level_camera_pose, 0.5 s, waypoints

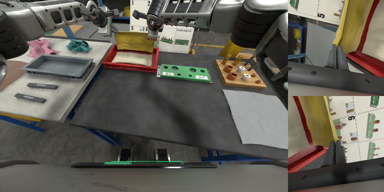R 45 243 607, -1 64 77, 10 -76 64, 2. L -167 243 641, 26 64 72, -11 76 -64, 2. Base. Head 0 55. Camera 1204, 0 82 57, 100 0 0
R511561402499564577510424564002 L458561410526564572489576436002 B500500500 E500500

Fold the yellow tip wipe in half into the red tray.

R511561402499564577511424564001 L458561410526564572489576436001
